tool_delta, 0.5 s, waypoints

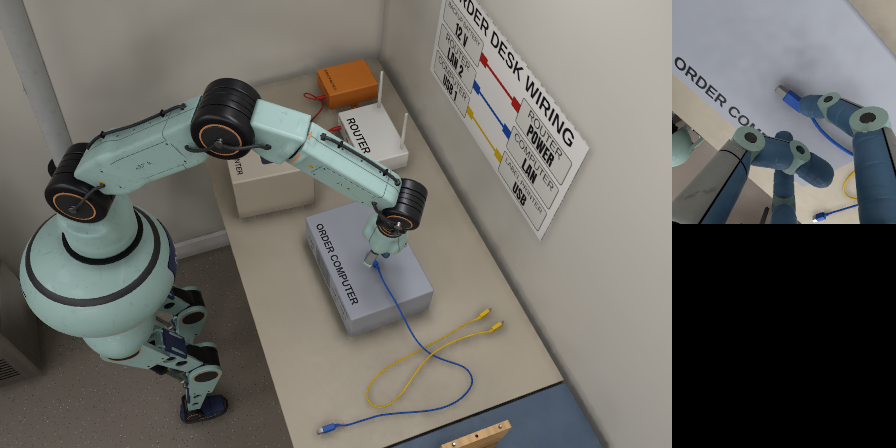R 94 1150 711, -15 96 22, 53 27 -81, 34, tips 0 29 102, 20 11 146, -20 12 146. Base. Camera 1308, 1 83 56, 100 -1 0

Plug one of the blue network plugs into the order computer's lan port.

R500476412500500500499t500500500i500500500m500500500 B500500500
